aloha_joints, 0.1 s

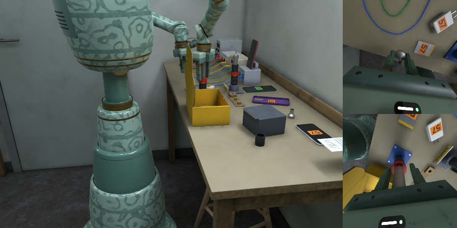R joints 73 4 -123 69 -113 60 -49, 418 -31 936, 1 2 -100, 97 26 1, 52. L joints 48 28 -78 68 -145 76 3, 465 202 910, 6 -2 -100, -32 -95 0, 28. Torso joints 551. Base. Camera -441 -1150 1346, 48 79 -39, 85 -53 -3
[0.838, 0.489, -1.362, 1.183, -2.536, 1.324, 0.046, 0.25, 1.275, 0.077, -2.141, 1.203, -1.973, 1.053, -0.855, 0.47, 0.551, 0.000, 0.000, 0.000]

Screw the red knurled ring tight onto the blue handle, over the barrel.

[0.838, 0.490, -1.362, 1.183, -2.536, 1.324, 0.046, 0.16, 1.301, 0.062, -2.188, 1.204, -1.919, 1.014, -1.311, 0.47, 0.551, 0.000, 0.000, 0.000]
